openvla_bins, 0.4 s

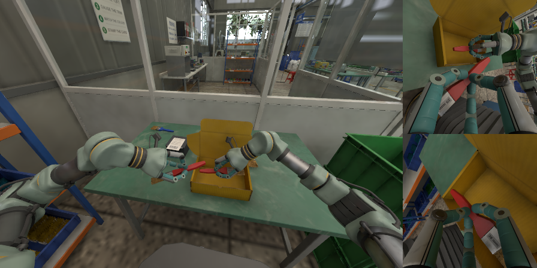R 72 161 599, -66 56 50, 75 52 41, 8, tips 0 -7 143, 14 4 145, -14 5 145. L -63 123 478, 72 34 60, 56 -80 -22, 8, tips 0 7 142, 14 -5 145, -14 -4 145. Base. Camera 561, 0 -84 -54

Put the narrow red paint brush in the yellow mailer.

129 157 152 128 128 128 0 128 128 128 128 128 127 128 128 128 128 128 128 128 128 128 0 128 128 128 128 128 128 128 128 128 128 128 128
